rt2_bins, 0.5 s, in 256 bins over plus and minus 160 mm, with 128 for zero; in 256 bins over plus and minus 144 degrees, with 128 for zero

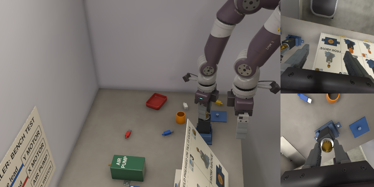R 440 -131 133, 0 0 -100, -38 -92 0, 36. L 336 99 298, 0 0 -100, 0 100 0, 94. Base. Camera 459 957 1088, 16 -77 -62, -99 -15 -7

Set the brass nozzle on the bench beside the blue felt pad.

0 128 128 128 128 128 74 159 128 128 128 128 128 128 0 128 128 128
